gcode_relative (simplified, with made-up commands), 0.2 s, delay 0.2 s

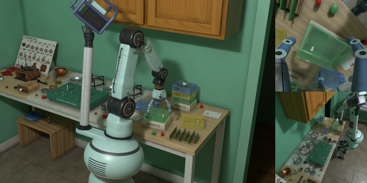R 287 -62 107, 0 0 -100, -10 99 0, 138, tips 0 -77 147, 67 38 147, -66 38 147. Base. Camera -1469 -986 1116, 78 48 -41, 52 -85 0

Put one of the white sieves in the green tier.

G91 G1 X29.3 Y-21.7 Z13.3 A0.2 B0.3 C-14.2 S113.3
M100 (thumb) 0.0 3.0 0.0
M100 (index) -5.2 -3.0 -0.8
M100 (middle) 4.7 -3.0 -0.8
